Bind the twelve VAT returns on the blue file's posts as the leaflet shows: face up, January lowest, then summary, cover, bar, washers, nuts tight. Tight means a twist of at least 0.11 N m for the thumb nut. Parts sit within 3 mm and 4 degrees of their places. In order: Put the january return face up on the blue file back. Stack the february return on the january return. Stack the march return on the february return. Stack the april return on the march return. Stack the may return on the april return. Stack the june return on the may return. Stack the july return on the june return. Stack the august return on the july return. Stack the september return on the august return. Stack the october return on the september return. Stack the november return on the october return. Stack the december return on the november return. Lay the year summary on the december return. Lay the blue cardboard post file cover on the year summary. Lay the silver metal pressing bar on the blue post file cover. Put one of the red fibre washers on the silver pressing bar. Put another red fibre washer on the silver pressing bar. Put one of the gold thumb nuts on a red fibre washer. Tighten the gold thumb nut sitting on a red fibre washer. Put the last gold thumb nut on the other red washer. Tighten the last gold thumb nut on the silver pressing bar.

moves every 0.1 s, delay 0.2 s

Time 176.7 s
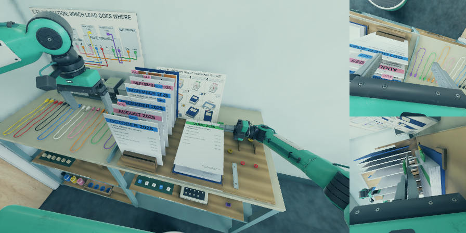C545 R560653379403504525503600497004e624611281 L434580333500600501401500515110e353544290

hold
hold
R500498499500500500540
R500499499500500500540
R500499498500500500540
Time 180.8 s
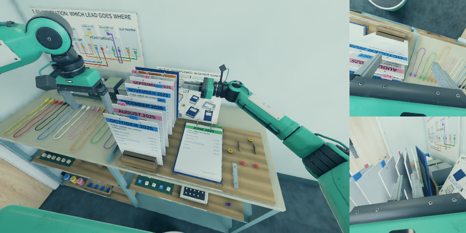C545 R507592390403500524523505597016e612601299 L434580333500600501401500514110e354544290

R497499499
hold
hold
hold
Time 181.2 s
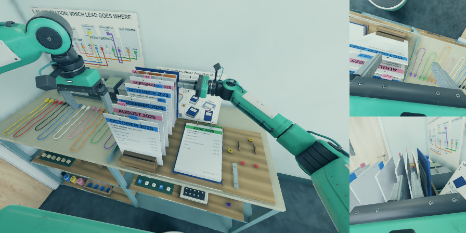C545 R503591390403500523523500597016e608601301 L434580333500600501401500514110e354544290

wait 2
R502499499
hold
R502500498
hold
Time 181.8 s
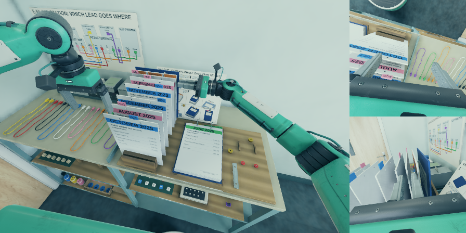C545 R503592391403500523523500597016e608601301 L434580333500600501401500514110e354544290

hold
R496499500
R491499501
R485499502
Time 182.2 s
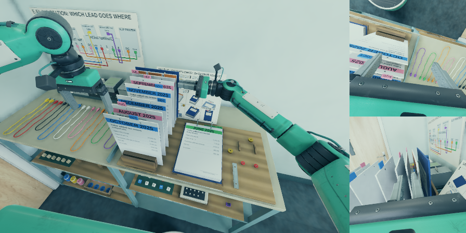C545 R503592390403500524524500597016e608601301 L434580333500600501401500515110e354544290

R482499503
R484498503
R489498502
R496498500
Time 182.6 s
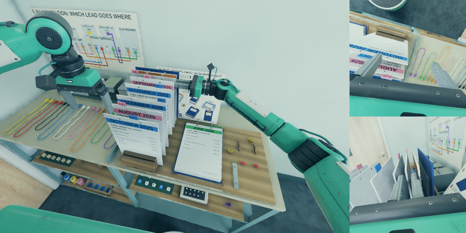C545 R496592392403500523523500597016e604601303 L434580333500600501401500514110e354544290

hold
hold
R501499499500500500484
hold
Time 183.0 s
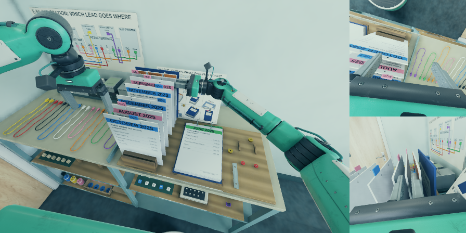C545 R494592393403500523523500597016e602601305 L434580333500600501401500514110e354544290

hold
hold
R501498498
R503491498
R506482497e506488502
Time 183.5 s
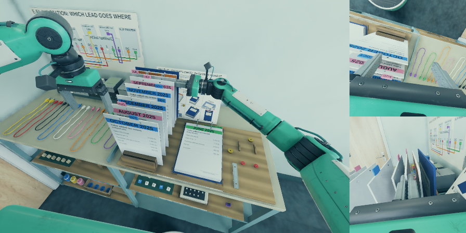C545 R494592393403500523523500597004e601601305 L434580333500600501401500515110e354544290

R515472495e513483501
R524467492
R536470489
R546476487
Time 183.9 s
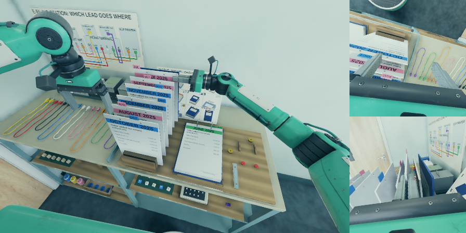C545 R499584392403501524524500597004e606596305 L434580333500600501401500514110e354544290

R552487486
R553495486
R554499486
R554499486e527501475
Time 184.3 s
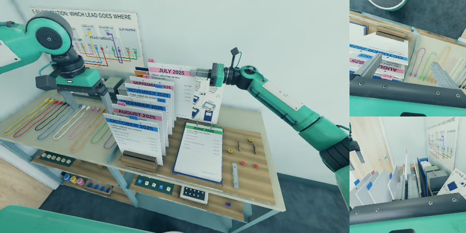C545 R518576387403501524524500597004e619591298 L434580333500600501401500515110e354544290

R554499485
R552499487500500501500
R543500494495500502500
R532501503489500504500
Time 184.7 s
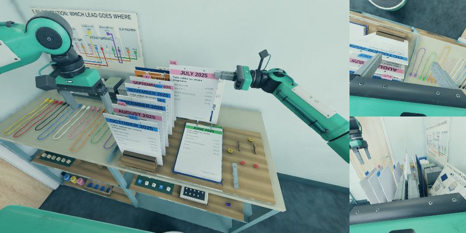C545 R541576381403501524524500597004e632591287 L434580333500600501401500515110e353544290

R521503510485500505500
R515505515483501505500
R512506515483501505500
R511508513483501505500
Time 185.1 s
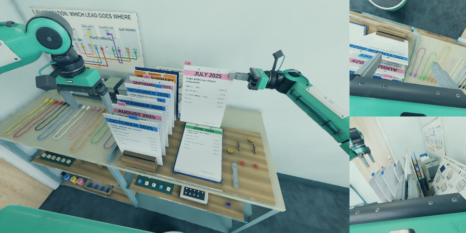C545 R554577384403501523523519595004e636590283 L434580333500600501401500514110e353544290

R511512511482501505500
R511514511482501505500
R510517510482501505500
R508519509482501505500e492500510
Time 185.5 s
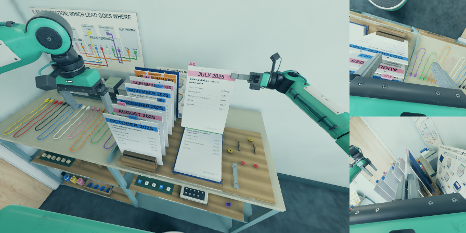C545 R559582390403501524522546586004e634589286 L434580333500600501401500515110e353544290

R506522507482500505500e492501508
R505524505482501505500
R503528503482501505500
R502530502482500505500
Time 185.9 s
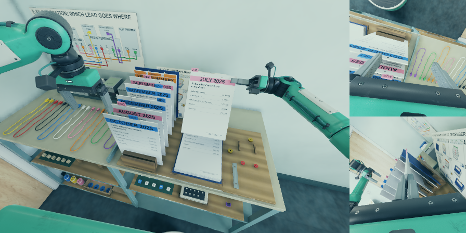C545 R563592394403501524518569570004e631588289 L434580333500600501401500514110e353544290

R500531499482500505500
R500533496481501504500
R499535493481501505500
R499535491482500505500
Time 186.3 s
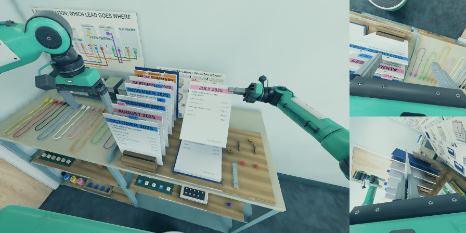C545 R563606395403502524514587548004e628592290 L434579333500600501401500514110e353544290

R498537488482500505500
R497537486482501505500
R496539481481500505500
R496539479481500505500e499511493
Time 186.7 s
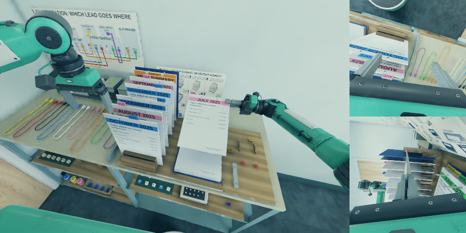C545 R563622391403502525508597522004e627598288 L434579333500600501401500515110e353544290

R496536479483500504500e499510493
R497532480485500504500
R497523484489500503500
R498513490493500502500
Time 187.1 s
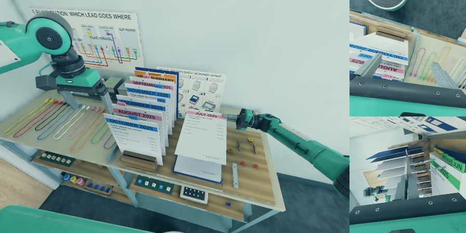C545 R561639383403503524502600496004e628604284 L434580333500600501401500514110e353544290

R499505495
hold
R500498499499500501500
hold
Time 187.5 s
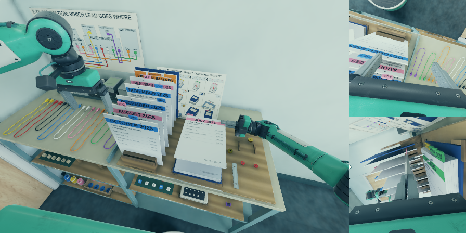C545 R560645379403504524500599487004e628607281 L434580333500600501401500514110e353544290

R501498499
hold
R501500499
R500503498
R500506498
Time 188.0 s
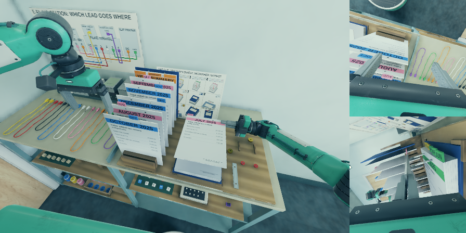C545 R560645379403504524500599486004e628607281 L434580333500600501401500514110e353544290

R500508499
R500509499
R501511500
R501508500499501501500
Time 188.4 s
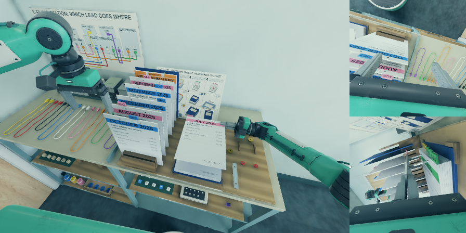C545 R560648379403503524500599487004e626609282 L434580333500600501401500515110e353544290

R501506500
R500503498501501500500
R500503497503501499500
R500503497508501497500
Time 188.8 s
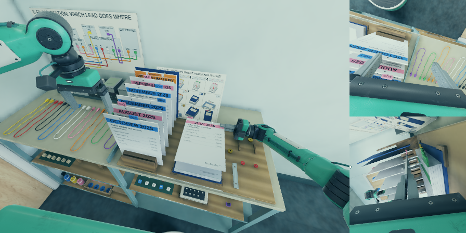C545 R561652379403502524499599487004e624611283 L434580334500600501401500515110e354544291

R500503499513500495500
R501503499509500496500
hold
hold
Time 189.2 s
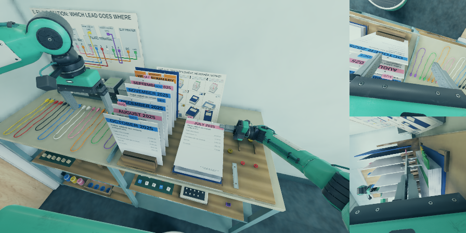C545 R560653379403501525502600503004e624613282 L434580334500600501401500515110e353544291

R500502499499500498540
R500502499499500498540
R500500499499500498538
hold
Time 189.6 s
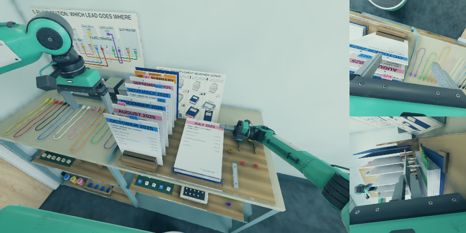C545 R560653379403502525503600504022e623613282 L434580334500600501401500514110e353544291

hold
hold
R501499499
R504499498
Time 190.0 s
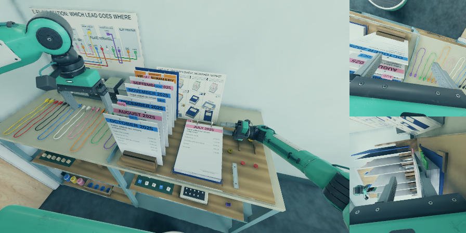C545 R560653379403504525504600503050e624612281 L434580333500600501401500515110e353544290

R508498497
R515498495
R520499494
R518499494
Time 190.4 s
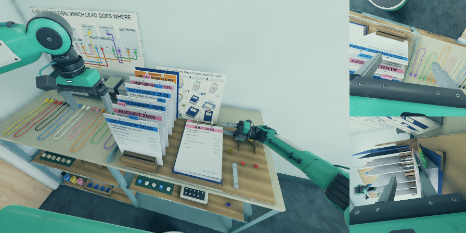C545 R563653378403504525504600503050e625612281 L434580333500600501401500515110e354544290

R511497496500500501496
R506493497502500500500
R503487498504500499490
R502476497508500498500
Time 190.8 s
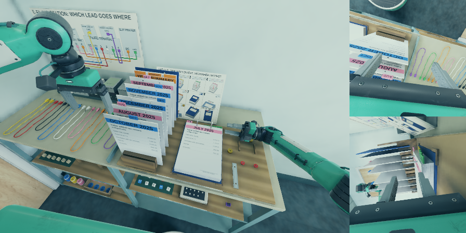C545 R569653377403503525504600503046e627611279 L434580333500600501401500514110e353544290

R500467495512499497497e515487493
R488468489516499496500e516488490
R475473485517500496500
R468476483517500496500
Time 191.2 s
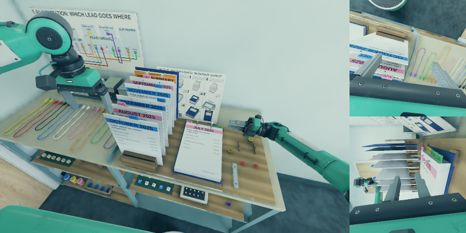C545 R569642375403503525508598518033e632607276 L434580333500600501401500515110e353544290

R466477482518499496496
R466478482518499496500
R466478482518499496500
R465478482518500496500
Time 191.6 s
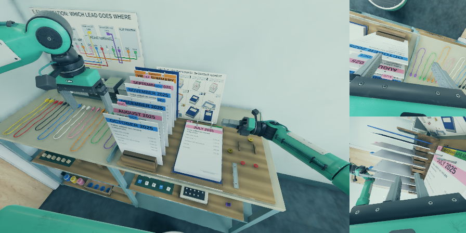C545 R555632368403503525513589543029e637606270 L434580334500600501401500514110e353544291

R465478481518500496496
R466477482517499496500
R466478482517499496500
R465478482518500496500
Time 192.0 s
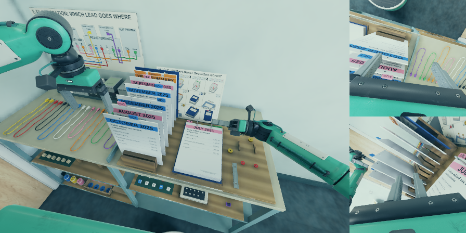C545 R539622360403502525518573566025e638607267 L434580334500600501401500515110e353544291

R465478481518500496496
R466478481517499496500
R466478482517499496500e494498511
R465477482518499496500e493497513
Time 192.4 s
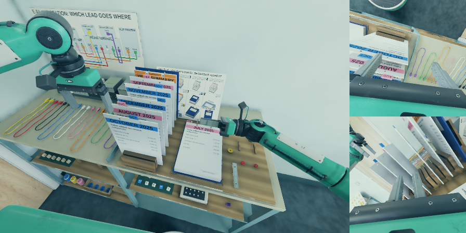C545 R524613353403501525522552583021e637608268 L434580334500600501401500515110e354544291

R465477482518499496495e492496515
R465478481517499496500e491495517
R466479483517500496500e490492520
R466483488516500497500e487492523
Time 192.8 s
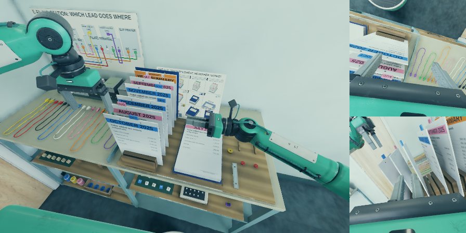C545 R509604345403501524523527594016e635607273 L434580334500600501401500514110e354544291

R468489494514500497500
R475494498510499497500
R485497501506500498500
R494499500503500500500
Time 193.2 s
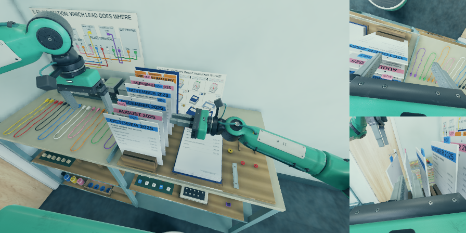C545 R494598341403500524524504597016e629603283 L434580334500600501401500514110e354544291

hold
R501499498500500500500
hold
hold
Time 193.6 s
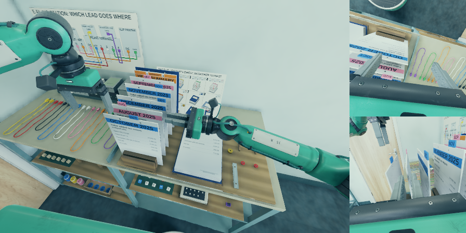C545 R491598342403500523523500597016e627603286 L434580334500600501401500515110e354544291

R496499500
R492499502
R486499503
R481499503
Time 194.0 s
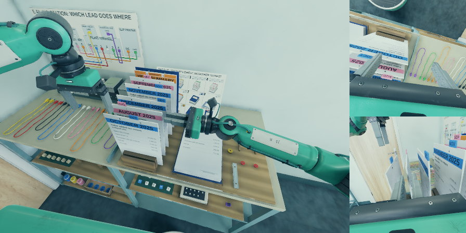C545 R490597342403500523523500597016e626602287 L434580334500600501401500514110e354544291

R483498502
R489499501
R496499500
hold
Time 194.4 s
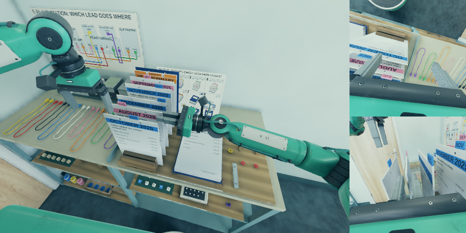C545 R483597344403500523523500597016e621601292 L434580334500600501401500514110e354544290

hold
R501499499500500500485
hold
hold
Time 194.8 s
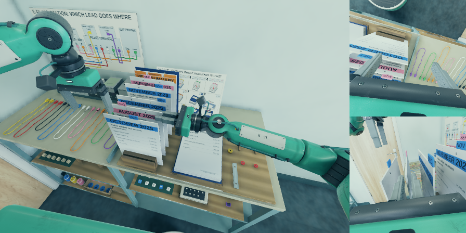C545 R482597344403500524524500597012e620600293 L434580334500600501401500515110e354544291

hold
R501498498
R504491498
R511484496
R526479492
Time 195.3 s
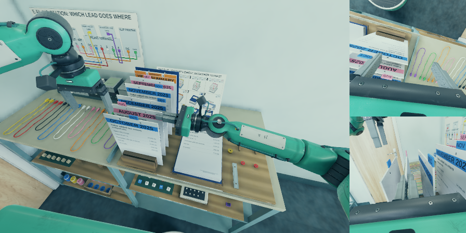C545 R483597344403500523523500597004e620600293 L434580334500600501401500515110e354544290

R541479488
R550485486
R554493486
R555497486
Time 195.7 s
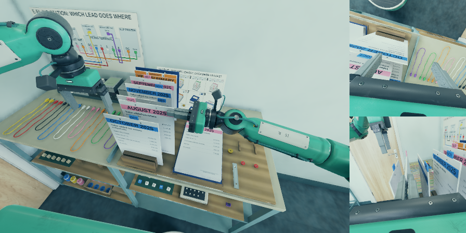C545 R496589341403501524524500597004e630594288 L434580333500600501401500515110e354544290

R555498485e527512450
R554499485e525507450
R554500487500500502500e521503452
R551499492498500502500e516500459
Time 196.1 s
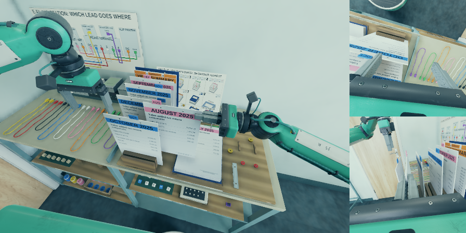C545 R519588335403501524524500597004e643597268 L434580334500600501401500514110e353544290

R546499501495500502500e512497471
R533499516489500504500e504496493
R522499530484501505500e497498511
R517500536482501505500e494499519
